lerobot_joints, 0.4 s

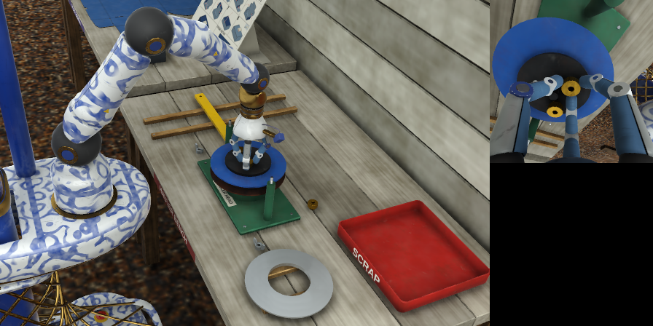R joints 33 27 36 109 -20 51 -166, 489 -27 135, 0 0 -100, -100 2 0, 27, tips 0 -22 147, 18 11 146, -18 11 147. Torso joints 495. Base. Camera -60 -1129 1063, 35 71 -61, 91 -40 6
{"j1.pos": 32.7, "j2.pos": 26.7, "j3.pos": 36.2, "j4.pos": 108.6, "j5.pos": -19.9, "j6.pos": 51.1, "j7.pos": -165.7, "grip.pos": 19, "thumb_x.pos": 0.0, "thumb_y.pos": -22.2, "thumb_z.pos": 147.2, "index_x.pos": 18.5, "index_y.pos": 10.7, "index_z.pos": 146.4, "middle_x.pos": -17.8, "middle_y.pos": 10.6, "middle_z.pos": 147.0, "t1.pos": 495.2, "forward.pos": 0.0, "left.pos": 0.0, "turn_left.pos": 0.0}

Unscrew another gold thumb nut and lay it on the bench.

{"j1.pos": 24.1, "j2.pos": 23.9, "j3.pos": 25.1, "j4.pos": 108.1, "j5.pos": -12.7, "j6.pos": 50.8, "j7.pos": -119.7, "grip.pos": 24, "thumb_x.pos": 0.0, "thumb_y.pos": -24.9, "thumb_z.pos": 146.7, "index_x.pos": 21.5, "index_y.pos": 12.7, "index_z.pos": 146.4, "middle_x.pos": -21.8, "middle_y.pos": 12.6, "middle_z.pos": 147.0, "t1.pos": 495.3, "forward.pos": -0.1, "left.pos": 0.1, "turn_left.pos": 0.0}
